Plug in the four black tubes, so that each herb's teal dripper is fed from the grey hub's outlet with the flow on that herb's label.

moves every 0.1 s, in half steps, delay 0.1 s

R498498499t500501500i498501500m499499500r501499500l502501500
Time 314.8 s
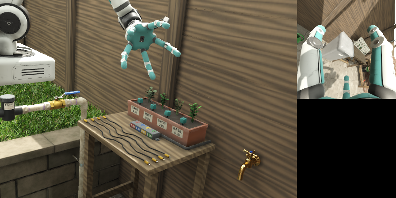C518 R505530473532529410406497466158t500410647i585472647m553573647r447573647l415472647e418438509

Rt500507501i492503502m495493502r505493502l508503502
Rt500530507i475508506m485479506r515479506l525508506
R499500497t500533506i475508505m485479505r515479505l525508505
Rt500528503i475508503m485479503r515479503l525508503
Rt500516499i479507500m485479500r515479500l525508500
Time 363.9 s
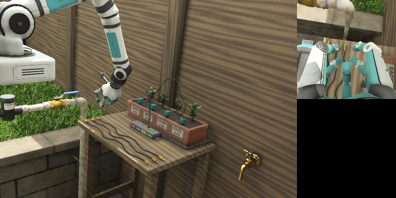C518 R455629620463582544591542499035t500463647i535489647m511515647r513483593l483494647e445485559

R484558509501512519500
R491552504500504509500
R496530500
hold
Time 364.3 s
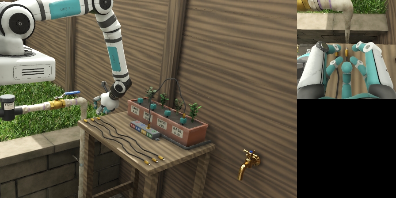C518 R451641623456577547585552493035t500463647i535489647m511515647r513483593l483494647e449499562

hold
R499498497
R501502498
R501514498500504500500
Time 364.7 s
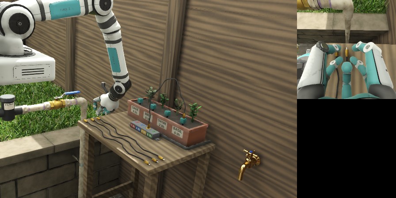C518 R451641623457577547585552494035t500463647i535489647m511515647r513483593l483494647e449500562

R499528497502508501500
R497534496
R499532497501502498500
R501524498
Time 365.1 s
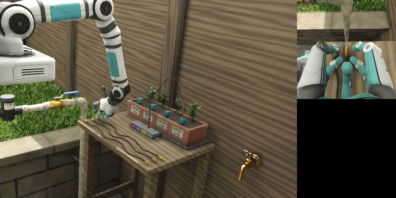C518 R451647623458576549585552491035t500463647i535489647m511515647r513483593l483494647e450505563

R499518497
R499512497
R499508497
R498508499m498504501l497503501
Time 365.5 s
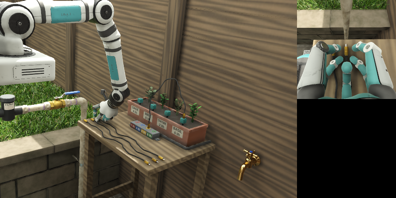C518 R452651623459577549585552491034t500463647i535489647m512512646r513483593l485493646e450508564

Rm497507501l494505502
Rm495510502l492507503
Rm494513503l489510504
Rm488498500l507512499
Rm485487489l517511489
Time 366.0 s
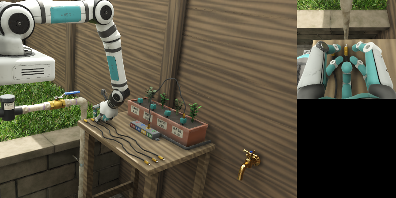C518 R451651623459576549585552491034t500463647i535489647m511513646r513483593l485493646e450509564

Rm485487488
Rm493494493l507504494
Rm493496495
Rm494496496l506504496
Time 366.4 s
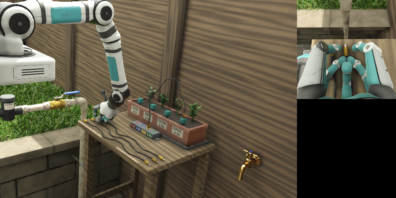C518 R452652623459577549585552491028t500463647i535489647m506507642r513483593l493497642e450510564

Rm495496497l505503497
hold
hold
hold
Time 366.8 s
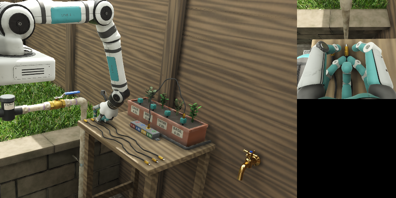C518 R452652623459577549585552491029t500463647i535489647m506506643r513483593l493496642e450509564

R497492496
R497484496
R499470497
R499462497
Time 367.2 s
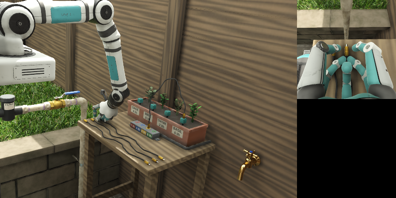C518 R451650623459577549585552491029t500463647i535489647m506507643r513483593l492497643e450508564

R499464497
hold
R501492498
hold
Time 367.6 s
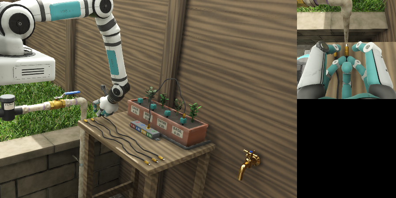C518 R451644623459577549585551491029t500463647i535489647m506507643r513483593l492497643e449502563

R499498497
hold
hold
Rt500504500i496501500m495496499l505503499
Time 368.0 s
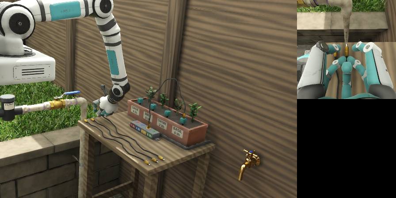C518 R451644623459577549585552491029t500463647i535489647m506507643r513483593l492497643e449502563

Rt500518502i490503502m487484485l519507485
Rt500518501i490503502
Rt500517499i490503501
Ri487504499m486486484l518509484
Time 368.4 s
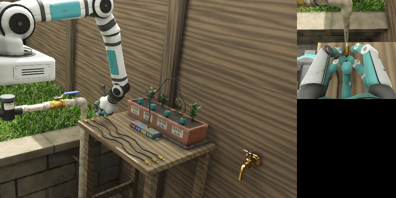C518 R451644623459577549585552491018t500477649i529491649m507504642r513483593l495495642e449502563

Ri488504498l517510484
Ri491503498
Ri487503495
Ri486503495m486486484
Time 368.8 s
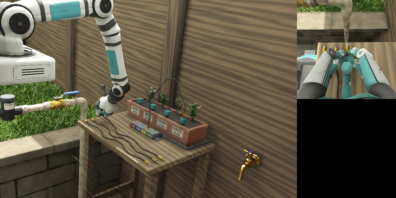C518 R451644623459577549585552491014t500483648i519495649m507503641r513483593l496494641e449502563

Ri487502495
Rt500506497m486486484
Rt500509495
R501492498501498498500t500512494
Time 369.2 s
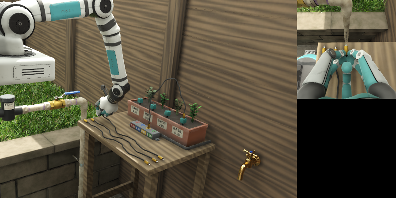C518 R451644623459577549585552491014t500483648i515497648m506503641r513483593l495495641e449502563

R501468498502494492500t500513492
R503444499502488483500t500508496
R506432501504482475500t500502499
R508444502503482477500t500501500
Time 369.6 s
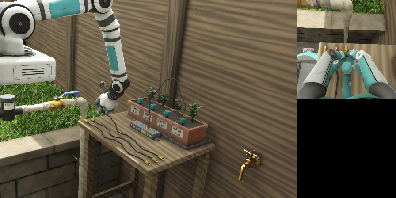C518 R452638623462579548589546495011t500486646i515497648m505504641r513483593l495496641e447496562

Rt500501500
Rt500501500
Rt500502499
Rt500504498
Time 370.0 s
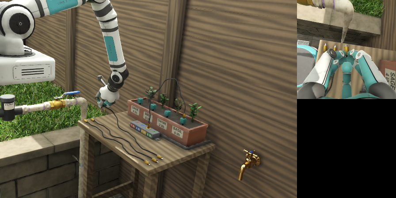C518 R453632624466582546593537503012t500485647i515497648m505504641r513483593l495496641e444489561

Rt500506496
Rt500507495
Rt500507495
R501494498501498498500t500503499
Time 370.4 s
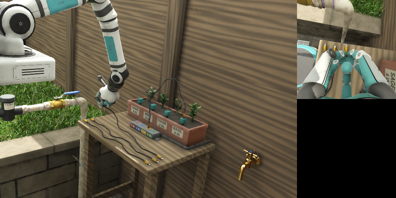C518 R453632624466582546593537503012t500485647i515497648m505504641r513483593l495496641e444489561

R502490496500498496500t500501500
R502490496t500501500
Rt500501500
hold
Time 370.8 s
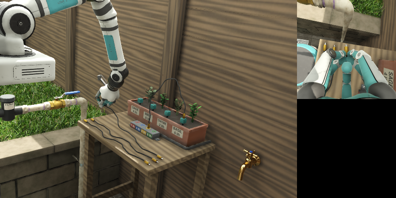C518 R453631624467582546594535504012t500485647i515497648m505504641r513483593l495496641e444487561

Rt500502499
Rt500505498
R501494498501498498500t500507497
R506478501502490488500t500509496
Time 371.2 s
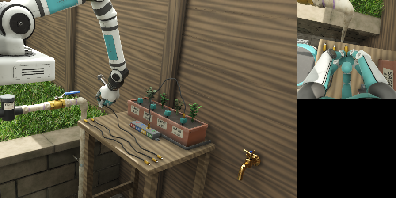C518 R453631624467582546594535504012t500485647i515497648m505504641r513483593l495496641e444487561

R514460503503482477500t500510495
R516452504503480472500t500505497
R518456505504478471500t500501499
R518466505502482474500t500500499
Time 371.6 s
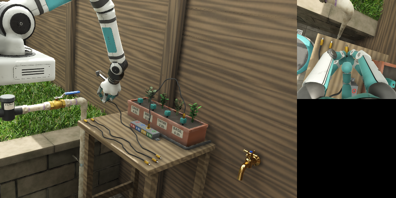C518 R457623625475586544597519517012t500486647i514497648m505504641r513483593l494496641e441480560

Rt500501500
Rt500502499
R499498497t500505498
Rt500507497
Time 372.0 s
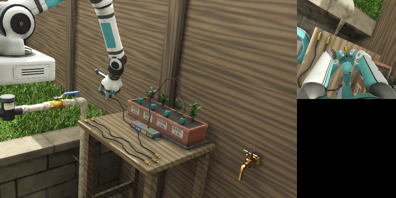C518 R459620626480588544597510523012t500485647i514497648m505504641r513483593l495496641e438476559

Rt500508496
Rt500505498
Rt500501499
R505492498501496494500t500501500
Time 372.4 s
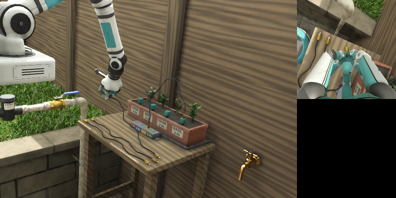C518 R459620626480588544597510523012t500485647i514497648m505504641r513483593l494496641e438476559

R511482501503488486500t500501499
R514474503502484479500t500503498
R520470506501480473500t500505497
R523470508500478470500t500507496
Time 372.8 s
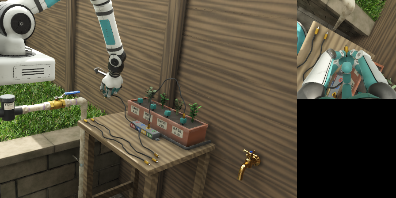C518 R461616627487589543595499531012t500485647i514497648m505504641r513483593l495496641e437474558

R525472509502478471500t500504499
R526476507502480471500t500501500
R528476508500480470500
R527476510498480470500t500502499
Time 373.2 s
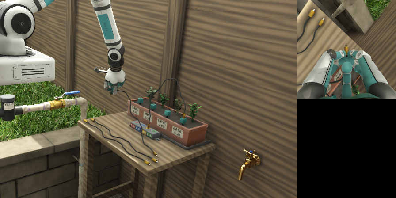C518 R466612629498590543588481544012t500485647i514497648m505504641r513483593l495496641e433470557

R527478510498478470500t500504498
R528480508498478470500t500505497
R529482509497480471500t500507496
R528486511497480471500t500505497
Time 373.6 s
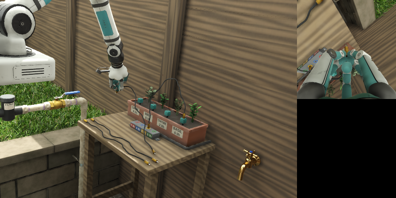C518 R474607631513590542571462559012t500485647i514497648m505504641r513483593l495496641e431467557

R530488511495480470500t500502499
R531488510495480470500t500501500
R533488511495480470500t500501500
R533492511494480469500
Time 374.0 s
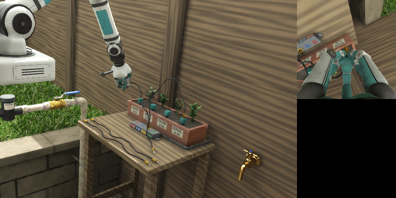C518 R481604635526587542551451570012t500484647i514497648m505504641r513483593l495496641e430468558

R532496512494480469500t500503499
R533498515494482469500t500505497
R535500514493482471500t500507496
R538504518491482470500t500509495
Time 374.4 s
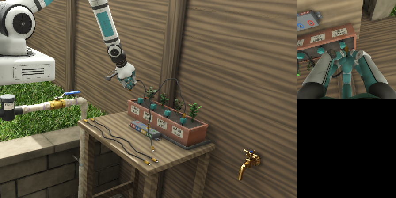C518 R489604638539582543529446579012t500485647i514497648m505504641r513483593l495496641e430470560

R542512520491482470500t500503499
R539520521494486477500t500501500
R537524520499494486500
R525518513500498491500
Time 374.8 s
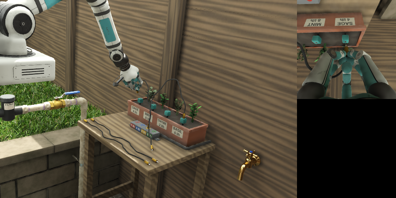C518 R496607643548577543510447584012t500485647i514497648m505504641r513483593l495496641e432477564

R509508505t500503498
Rt500505497
Rt500507496
R500498496t500503499
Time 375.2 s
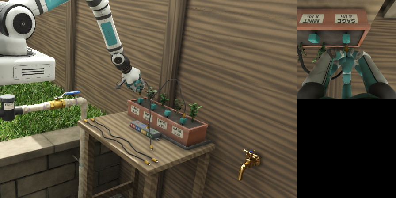C518 R500609645550575543507446584012t500485647i514497648m505504641r513483593l495496641e433481566

Rt500501500
hold
hold
R499500497t500503498
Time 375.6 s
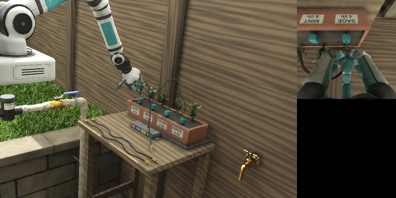C518 R500609645550575543507446584012t500484647i514497648m505504641r513483593l495496641e433481566

R501504498t500505497
R501508498t500507496
R501510498t500503499
R503508499t500501500
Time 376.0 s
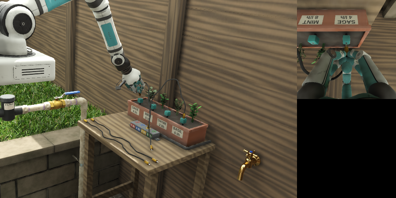C518 R500611645550575543507446584012t500485647i514497648m505504641r513483593l495496641e434482566

R503504499
hold
Rt500504498
Rt500506497
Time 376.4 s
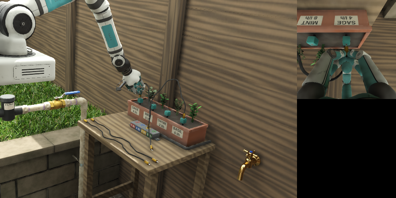C518 R500612646550575543507446584012t500484647i514497648m505504641r513483593l495496641e434484567

R499500497t500508496
R498502499t500504498
R498502499t500502499
R501500498t500501500
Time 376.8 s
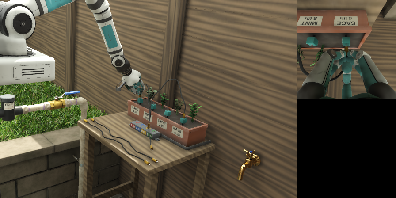C518 R500613646550575543507446584012t500485647i514497648m504504641r513483593l495496641e434484567

hold
hold
Rt500504498
Rt500506497
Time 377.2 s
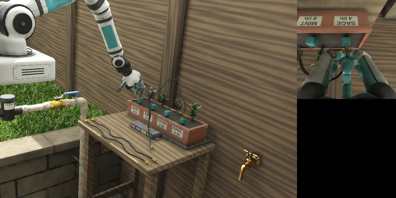C518 R500613646550575543507446584012t500484648i514497648m505504641r513483593l495496641e434485567

Rt500507495
R501500498t500509494
R503502499t500503498
R503502499t500501500
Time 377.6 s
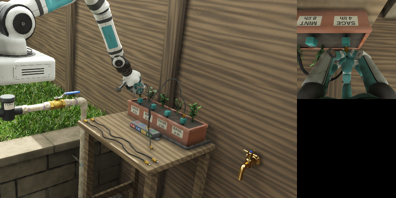C518 R501613646550575544507446584011t500486646i514498648m504504641r513483593l495496641e434485567

hold
Rt500501500
R499498497
Rt500504499
